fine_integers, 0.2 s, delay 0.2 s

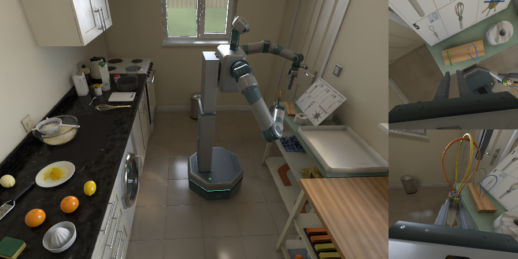R 469 -44 15, 33 84 -43, 93 -36 0, 24. L 636 130 124, -1 0 -100, -35 -94 0, 21. Base. Camera -370 -1618 950, 7 81 -58, 100 -8 2
46889,-4358,1462,-18544,-12649,-11656,2377,63597,13003,12378,30913,-5505,-105,2065,0,0,0

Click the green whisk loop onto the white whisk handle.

46875,-4348,1495,-18531,-12644,-11666,1408,64555,13839,11262,31177,-3752,28,2065,0,1,-1
